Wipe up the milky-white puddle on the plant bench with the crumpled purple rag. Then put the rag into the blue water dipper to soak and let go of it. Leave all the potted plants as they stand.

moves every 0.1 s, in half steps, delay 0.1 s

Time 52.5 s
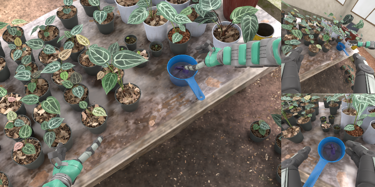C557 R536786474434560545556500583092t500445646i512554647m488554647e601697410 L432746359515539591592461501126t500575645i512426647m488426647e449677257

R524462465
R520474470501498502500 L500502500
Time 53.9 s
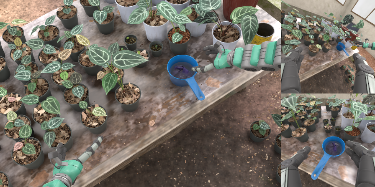C557 R541779467432557545555500583092t500445646i512554647m488554647e612688405 L432746359515539591592461501126t500575645i512426647m488426647e449677257

hold
hold
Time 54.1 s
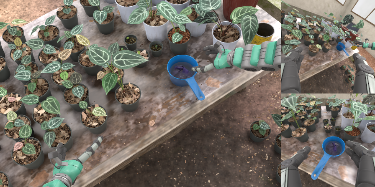C557 R541779467432557545555500583092t500445646i512554647m488554647e612688405 L432746359515539591592461501126t500575645i512426647m488426647e449677257

hold
hold
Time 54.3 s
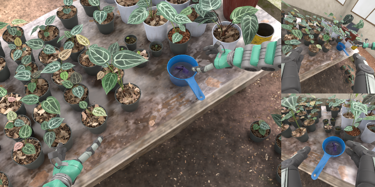C557 R541779467432557545555500583092t500445646i512554647m488554647e612688405 L432746359515539591592461501126t500575645i512426647m488426647e449677257

done
